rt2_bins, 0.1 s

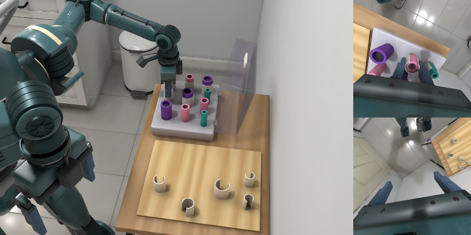R 404 -103 443, 0 0 -100, 0 100 0, 110. L 196 540 92, -2 -1 -100, -54 84 0, 33. Base. Camera 765 -342 1040, -36 59 -72, 86 52 0

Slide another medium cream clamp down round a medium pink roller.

0 128 128 128 128 128 128 0 128 128 123 128 128 128 156 128 128 128
